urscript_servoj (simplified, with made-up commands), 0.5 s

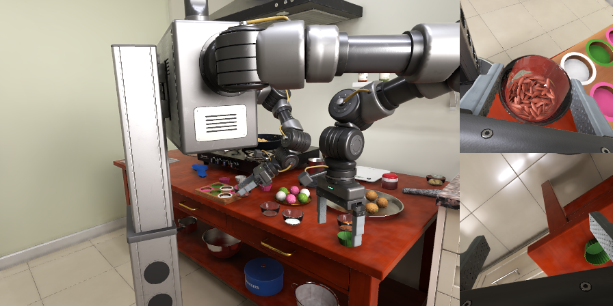R joints 91 33 -126 143 -66 -27 -165, 301 -250 116, 0 0 -100, 0 100 0, 110. L joints 80 11 -131 102 -72 33 154, 241 223 75, -77 29 -56, 36 93 0, 70. Torso joints 797. Base. Camera -141 -766 451, 32 92 -21, 94 -33 -4
right: servoj([1.5927, 0.5690, -2.2031, 2.5029, -1.1503, -0.4777, -2.8879])
right: rq_move(0)
left: servoj([1.3886, 0.1903, -2.2871, 1.7741, -1.2558, 0.5819, 2.6801])
left: rq_move(94)
set_torso([0.797])
set_base([0.000, 0.000, 0.0000])

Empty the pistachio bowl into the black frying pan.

right: servoj([1.5927, 0.5684, -2.2033, 2.5034, -1.1507, -0.4784, -2.8866])
left: servoj([1.4167, 0.2037, -2.2772, 1.8130, -1.2638, 0.5730, 2.6826])
left: rq_move(102)
set_base([0.000, 0.000, 0.0003])
